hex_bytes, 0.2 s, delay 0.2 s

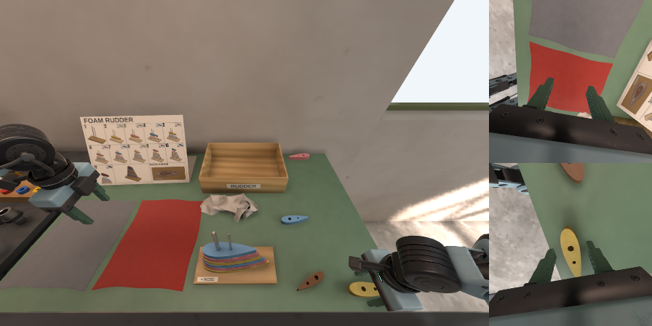R 330 547 92, -1 100 -1, 0 1 100, 55. L -403 391 239, 1 100 1, 0 -1 100, 59. Base. Head 0 43. Camera 586, 0 68 73, 100 0 0

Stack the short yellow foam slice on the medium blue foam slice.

8007FF84A800800800800800800800800800800759800800800800800
